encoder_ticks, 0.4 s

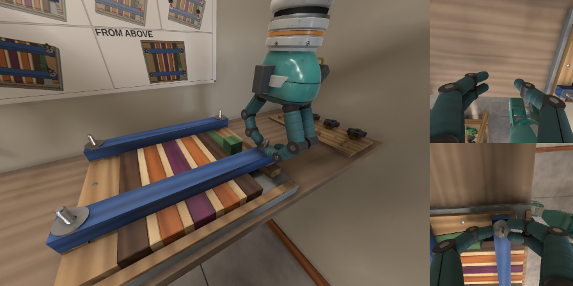R joints 68 66 -60 129 -99 90 70, 348 -193 62, 0 1 -100, -99 -11 -1, 20, tips 0 -20 130, 12 16 130, -12 17 130. L joints 125 84 -121 127 -77 64 -28, 363 276 131, 1 -1 -100, 10 -99 1, 44, tips 0 31 145, 12 -30 147, -12 -30 146. Torso joints 477. Base. Head -22 33. Camera 191 -33 210, 78 -31 -55, -37 -93 0
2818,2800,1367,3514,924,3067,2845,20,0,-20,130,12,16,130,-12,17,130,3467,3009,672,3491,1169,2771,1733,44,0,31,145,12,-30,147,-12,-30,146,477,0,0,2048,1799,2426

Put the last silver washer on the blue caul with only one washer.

2818,2800,1367,3514,922,3066,2846,18,0,-21,130,12,15,130,-12,16,130,3467,3009,672,3491,1169,2771,1733,44,0,31,145,12,-30,147,-12,-30,146,477,0,0,2048,1799,2426
